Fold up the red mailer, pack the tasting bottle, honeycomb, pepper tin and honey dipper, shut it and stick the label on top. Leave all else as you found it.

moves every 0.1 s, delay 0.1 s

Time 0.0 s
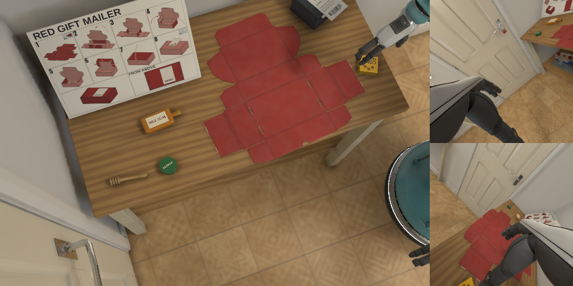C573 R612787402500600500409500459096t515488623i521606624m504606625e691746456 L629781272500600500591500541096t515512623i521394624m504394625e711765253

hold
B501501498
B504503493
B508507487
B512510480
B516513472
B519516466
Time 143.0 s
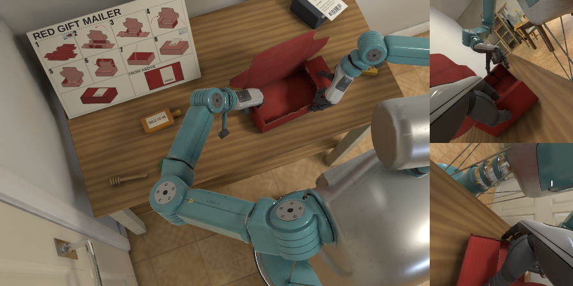C573 R575821385453584526471513405069t510486621i516597626m506544574e671773388 L528825375518598509411520459000t516464624i516443625m506456564e477771297

Rt511505501
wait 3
Ri500497501
Rt511506502
Lt502494498
Lt503494498
Rt510507502i499497500
hold
Ri499498500
hold
Lt502494498
Rt510506502
hold
Ri499497501
Rt511505501
hold
hold
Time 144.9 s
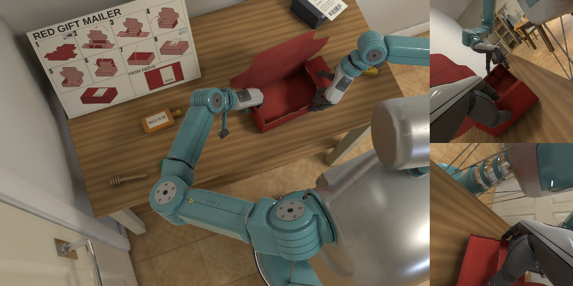C573 R575821385453584527471514405069t510487621i515597626m506544574e671773388 L528825375518598509411520459000t516464624i516443625m506456564e477771297

Ri499497500
Rt510505502i499498500
hold
Rt510506502i499499500
hold
Ri500499500
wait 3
Ri500498500
hold
Ri499497500
Ri499496501
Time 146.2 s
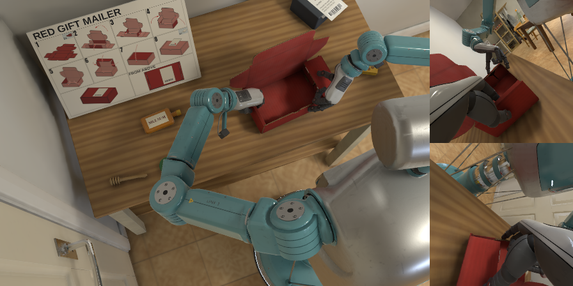C573 R575821385453584527471514405069t511486621i516597626m506544574e671773388 L529825375518598509411520459000t516464624i516443625m506456564e477771297

Ri499495501
Rt511505501
hold
Ri500495501
hold
Ri500494501
hold
Ri499494501
Rt510506502i499494501
Rt510507502
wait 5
Rt511507502
L500502501
L500505501500500498500
L501507500501500497500
L501510500501500497500
Rt511506502 L500513499501500497500i500502499
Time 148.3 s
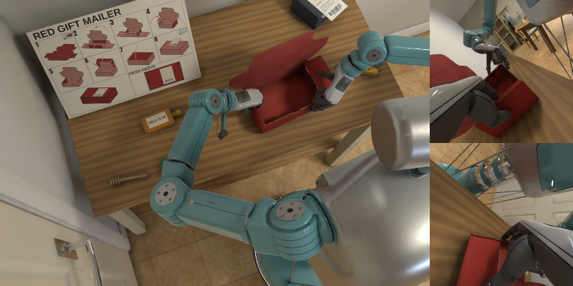C573 R575821385453584527471514405069t510487621i516596626m506544574e671773388 L529826375520597510411523459000t517465624i516444625m506456563e477772297

L500516498500499497500
L500517498500499498500t499493498i500502499
Rt511506501 L500517498499500499500
hold
hold
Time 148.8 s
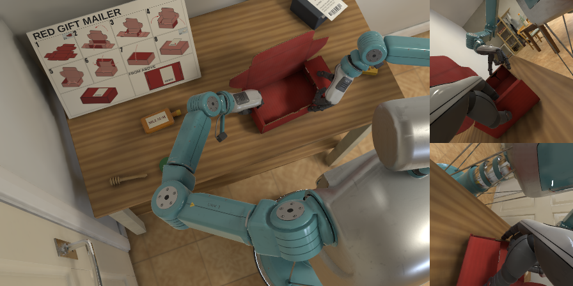C573 R575821385453584526471514405069t510486621i515596626m506544574e671773387 L529826375523596513413527460002t517466624i516445624m506454563e477773295

Rt510506501i500494501
Rt510506502
hold
hold
hold
Rt511507502
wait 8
Rt511506502
hold
hold
hold
hold
hold
hold
hold
L500517498t500488497i501506498m500501502
Lt500483495i502511496
L500518498t500482494m500501501
Ri499494501 Li502511496
hold
Lm500502500
Rt511506501
Ri499495501
hold
hold
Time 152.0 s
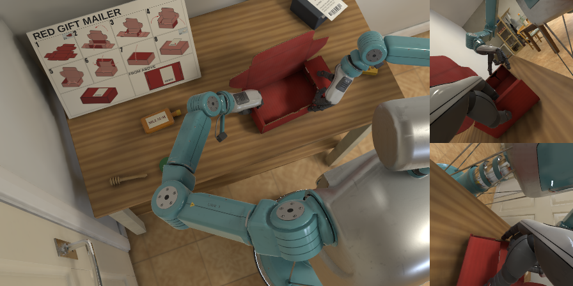C573 R575821385453584526471513405069t510486621i515596626m506544574e671773388 L529826375523596513412527460001t517465624i517446624m506453562e477773295

Ri500495501
Rt511506502
Ri500496500
hold
Rt511507502i500497500
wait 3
Rt511506502i500496501
Ri500495501
hold
Ri499495501
hold
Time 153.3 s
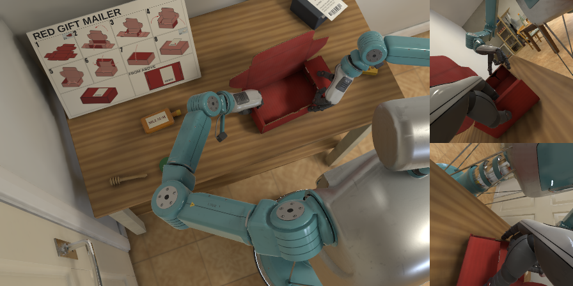C573 R575821385453584526471513405068t510487621i516596626m506544574e671773388 L529826376523596513412526460001t517465624i517446624m506453562e477773296

Rt511505501i499495501
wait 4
Ri500496501
Rt511506502
L500518498t500484495i501509496
Ri500496500 L500519498t500487496i501507497
Ri499497500 L500520498t500488497i501505498
Ri499498500 L500521498t500490497i501504499
L500522498i500503499
L500523498t499491497
L500524498t499491498i500502499
Lt499491498
Lt499491498
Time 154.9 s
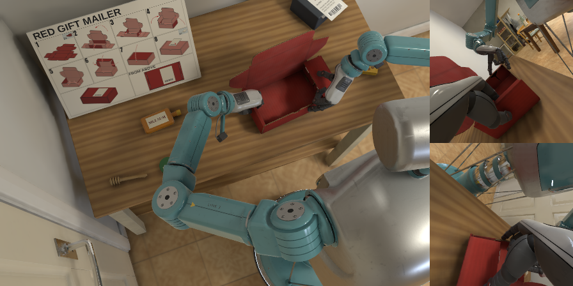C573 R575821385453584526471513405069t510486621i515597626m506544574e671773388 L529826376523596514412527460002t517467624i517446624m506453561e478773296

Li500501500m500502502
hold
Lt499491498
hold
Ri500497500 L499524497m500502503
hold
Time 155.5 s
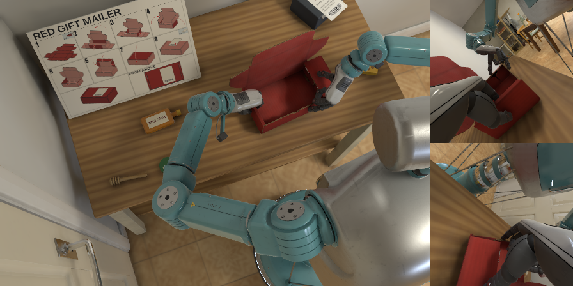C573 R575821385453584526471514405069t510487621i515597626m506544574e671773388 L529826376523596514412527460003t516468625i516446624m506454561e478773296

hold
Ri500496501
Ri500495501
hold
hold
hold
Ri500495501
hold
hold
hold
hold
Ri500494501
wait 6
L499520496t500489497i501503499m500502503
L499516496t501481493i502511495m500502504
L500514496t502473489i504519491m500502503
Rt510506501i499495501 L500513497t502473489m500502502
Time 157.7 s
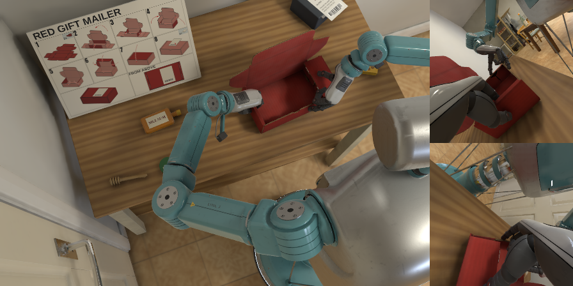C573 R575821385453584526471513405068t510486621i516595626m506544574e671773387 L529826376523596514412527460002t516466625i517446624m506454562e478773296

L500512497
L500511497m500502501
L500513497
L500516497
Rt509506502 L500518497
Ri499495501 L500520497
Rt509507502 L500521497
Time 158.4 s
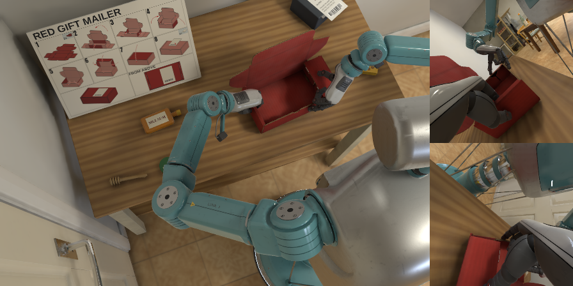C573 R575821385453584526471513405069t511486621i515596626m506544574e671773388 L529826376523596514412527460001t516466624i517447624m506453562e478773296

Ri500496500
Rt510507502i500497500
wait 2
Ri500497501
R500508499 Lt501478492i502513494m500501501
R500506499495498499500 Lt501482494i502509496
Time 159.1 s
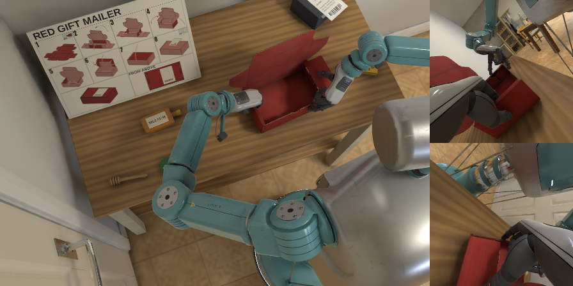C573 R575821385453584527471513405069t510487621i516596626m506544574e671773387 L529826376523596514412527460001t516466624i517447624m506453562e478773296

R501505500494496499500 Lt500485495i501507497
R501504500494496499500 Lt500487496i501505498
R501504499494496500500t509505501i500498500 Lt500488497i501504499
R501503499495496500500i499499500 Lt500489497i501503499
R501504499495497499500i499500500 Lt500489497i500502499
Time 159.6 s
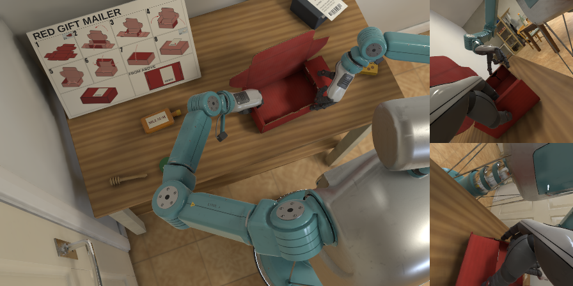C573 R575820386452585521476510403066t513488622i516594626m506544574e670772388 L529826376523596514412527460002t516467625i517446624m506453561e478773296

R500504499496498499500i500502500 Lt500490497
Rt506504501i500509498 Li500502499
R500506498i500510498
Ri500509498 Li500501500m500502502
Lt499491498
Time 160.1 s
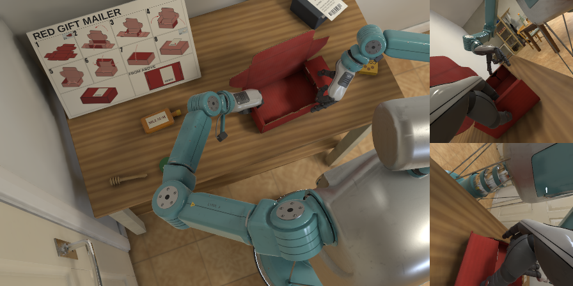C573 R575819386451585519478509403070t514488622i515603624m506544574e670772388 L529826376523596514412527460003t516467625i517446624m506453561e478773296

R500506499
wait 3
Lm500502503
hold
Lt500491498
hold
hold
L499522496
L499523496
L500524497
L500525497
hold
hold
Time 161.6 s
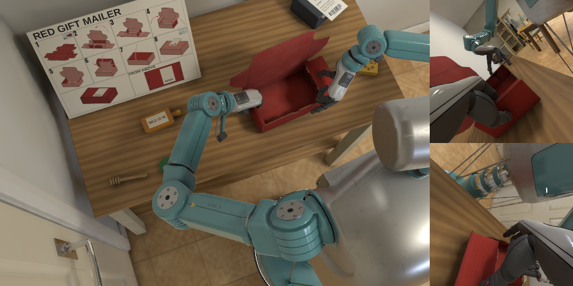C573 R576819385452585519478509403071t515489622i515606624m506544574e670772388 L529826376523596515413527460003t516467625i516445624m506454562e478774296

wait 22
L499523495
L499520495
L499517496496501500500
L500514496496501501500
L500510496496500502500
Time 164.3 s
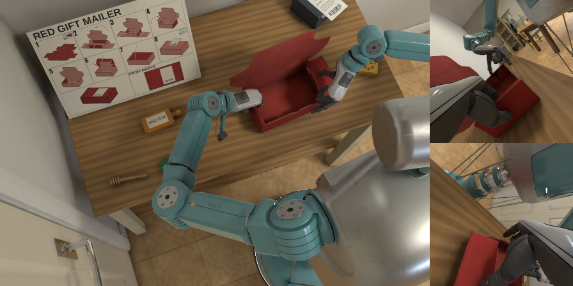C573 R576819385452585519478509403071t515489622i515606624m506544574e670772388 L529826376523596513412527460003t516466625i516445624m506453562e478773296

L500507496e498496501
L501504497497500502500e498495502
L501501497497500503500
L501499498
L500498499499500502500i501504499
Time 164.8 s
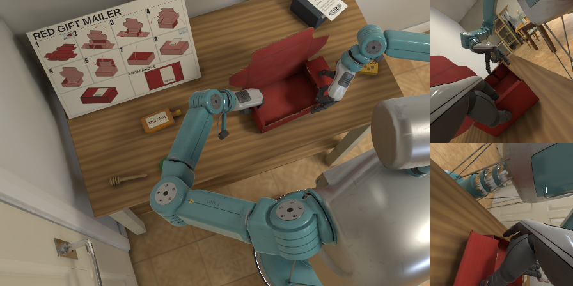C573 R576819386452586519478509403071t515489622i515606624m506544574e670772388 L529826375519598510411521459001t515465625i516444625m506455563e477771297

L500498500i501505498
Lt500493498
hold
hold
hold
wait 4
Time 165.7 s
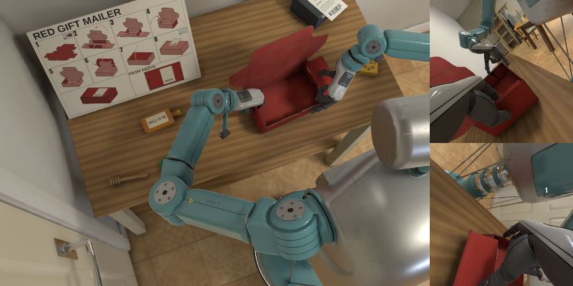C573 R576819386452585519478509403071t516489622i515606624m506544574e670772388 L529825375517598509411520459000t515464624i516443625m507455564e476770297

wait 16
L500502501500500499500
L500505501500500498500
L500507500501500497500
L499508500501500497500
L499512500500500498500
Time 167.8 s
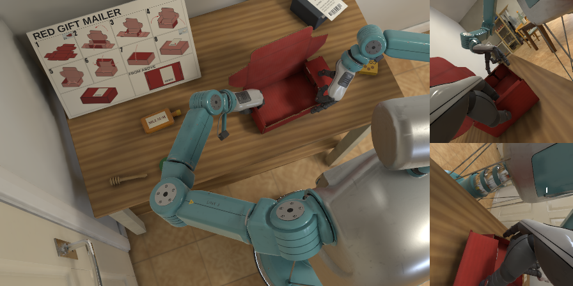C573 R576819386452585519478510403071t515489622i515606624m506544574e670772388 L529826375520597511412523459000t516465625i516444624m506455563e477771297

L499515500500500498500
L499517500500500498500
L499518500
L499518500
L499517500498500499500t500491498
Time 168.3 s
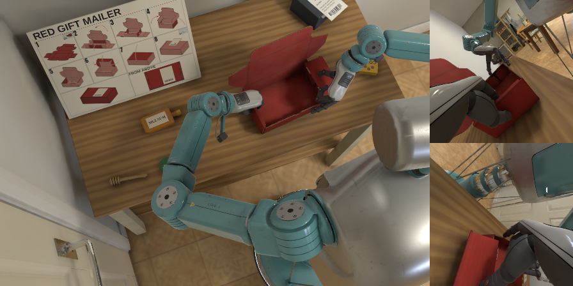C573 R576819386452585519478509403071t515488622i515606624m506544574e670772388 L529826375523596513412526460002t516466625i517445624m506454563e477773296

hold
hold
hold
R505496498t502512504i500491502e505495502 L499515500t501488497i501505499
R511486497t501518503i500486502 L499513499t501480493i502513495m500502503
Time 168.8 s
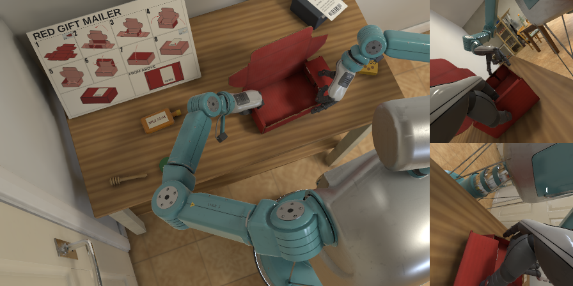C573 R576819385452586518478509403069t516490623i515604624m506544574e671771389 L529826375524596513412527460002t516466625i517445624m506454563e477773295

R516474498t499519502i500483501 L499510499t503472489i504521491m500502502
R518469499497501500500t499511500i500488500 L499507500t503472488i504521490m500502501
R517473502495502501500t499508499i500489500 L499506500m500501500
R514482505492504502500t500508499i500487500 L500504500
R511493510487506502500t500509500i500488500 L500504500
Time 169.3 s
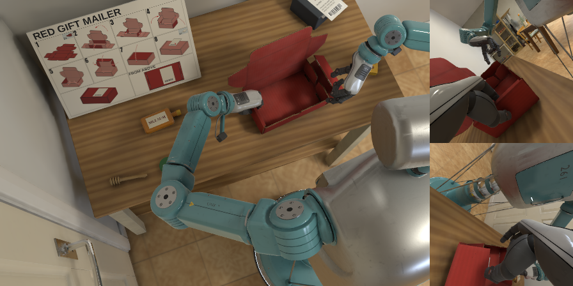C573 R584807385451586515476503403040t515510625i515584625m506544574e678765389 L529826375523596512412526460000t516465624i516446624m506454563e477773295

R509501514484508503500t500510500i500488500
R509505515482509504500t500509500i500495500
R508506515482510504500t500509500i500495500
R508507515483509504500t500499500i500497500
R508509515483509504500t500507499i501487498m500500498
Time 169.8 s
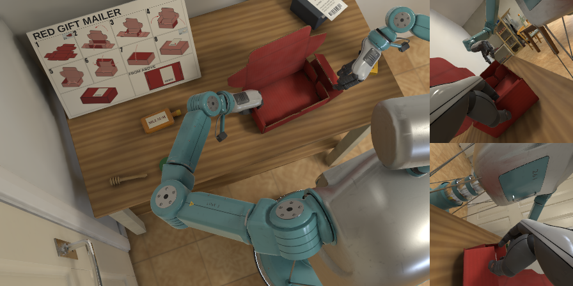C573 R589807391447585497463474411020t515523624i515571625m506544574e683767385 L529826375524596512412526460000t516465624i516446624m506454563e477773295

R509510515483509504500t500502500i500498500m500499500
R509510515483509503500t500509498i500493498m500500499
R508510515483510503500t500500501i499504501m500500501
R508511515482510504500
R509512514482509504500t500497501
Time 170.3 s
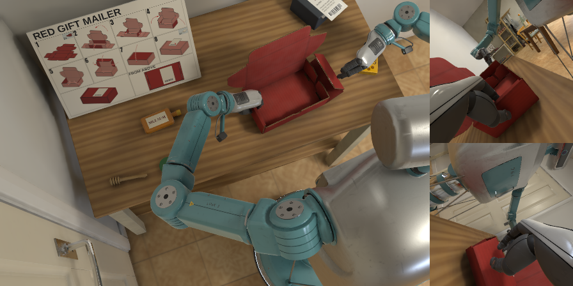C573 R593811398440578481452446431012t515527624i515565625m506544574e683771382 L529826375524596512412526460000t516464624i516446624m506454563e477773295

R508512514483509504500t500499500e493509497
R508513514483509503500e492510496
R508513514483509503500e489516493
R507514512484509503500e487519491
R505513510485508503500e486518491
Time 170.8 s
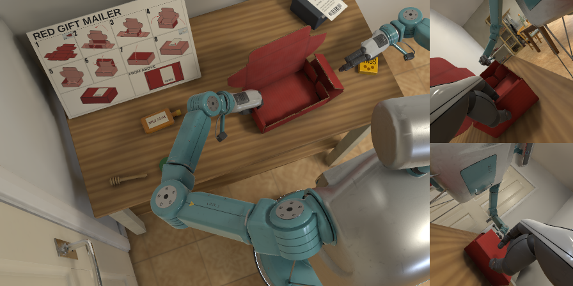C573 R597817405431565469447425460015t515525624i515568626m506544574e679778380 L529826375524596512412526460000t516465624i516446624m506454563e477773295

R500512506489506502500e486515493
R495512502493504501500e488511495
R492510498e490508496
R492507497e493507496
R495504498
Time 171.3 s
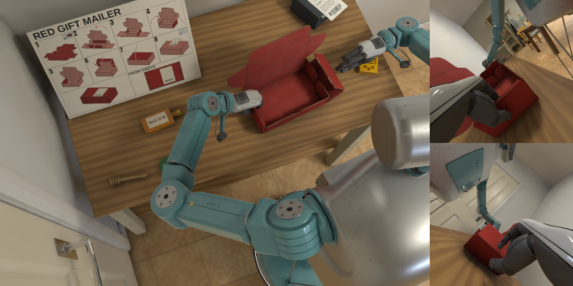C573 R596822406427559465447419475015t515525624i515568626m506544574e672785376 L529826375524596512412526460000t516464624i516446624m506454563e477773295

hold
hold
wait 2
R492501500500499500500
R484502499500498500500
R480501496500498500500
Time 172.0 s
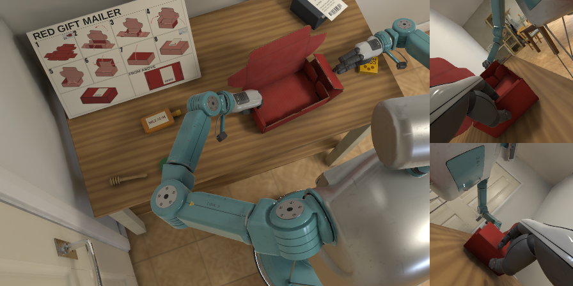C573 R593823405427559465447419474015t515525624i515568626m506544574e671786376 L529826375524596512412526460000t516465624i516446624m506454563e477773295

R481498493
R483493492501500497500
R485490493502500494500
R485489493504500491500
R483488492505500490500
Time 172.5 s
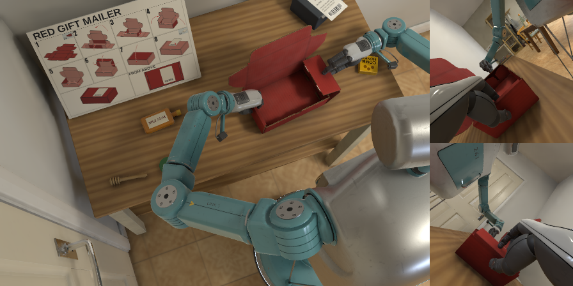C573 R584820402431563465443422472016t515525624i515568626m506544574e669787376 L529826375524596512412526460000t516464624i516446624m506454563e477773296

R482491491506500488500e509489507
R482494491506500488500e506488510
R485500493506500488500
R489507495506500489500
R493513497504500492500t500501500
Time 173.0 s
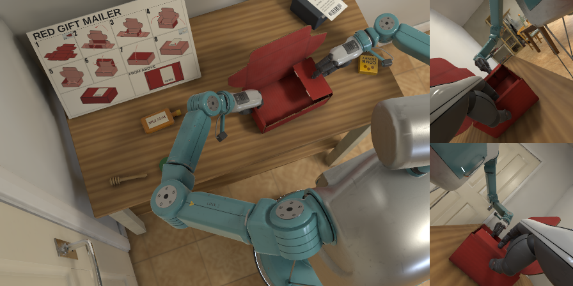C573 R577818398446580473429440464016t515525624i515568626m506544574e673782380 L529826375524596512412526459000t516464624i516446624m506454563e477773295

R497515499502500495500
R499512500
hold
hold
hold
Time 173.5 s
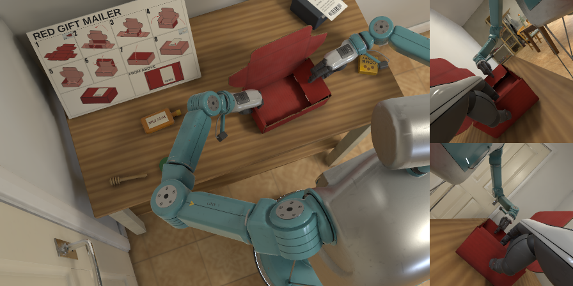C573 R576823398451584475425445462016t515525624i515569626m506544574e671782380 L529826375524596512412526460000t516464624i516446624m506454563e477773296

R499503500502500498500
R499506499503501495500
R498509499504501492500i500499499
R498512499504500490500
R499515499504500490500
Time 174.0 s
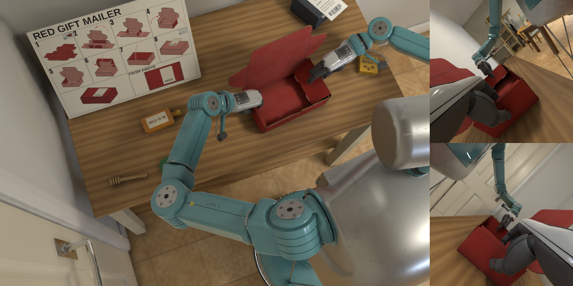C573 R576824398457588480421452461016t515525624i515568625m507544572e671780381 L529826375523596512412526459000t516464624i516446624m506454563e477773296

R499517499503500491500m499499504
R500519499502500493500m499498506
R501521499501500495500m499498508
R501520500500500496500m500498509
R502520500m500498510
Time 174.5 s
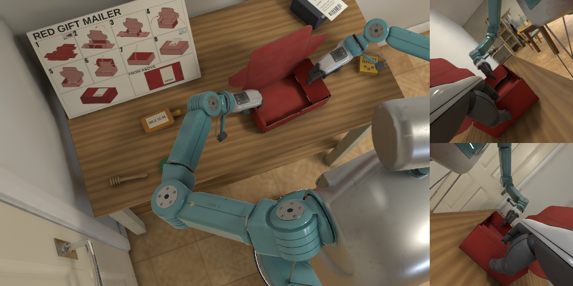C573 R575825398466593486417463458016t515525624i515569625m506544567e671778384 L529826375523596512413526459000t516464624i516446624m506454563e477773296

Ri500499501m500498511
Rm500498512
Rm500498513 Lt502474489i504522489m500501499
R502520500497500499500
R502521500m499498514
R503522500497499500500t499501499m499498514
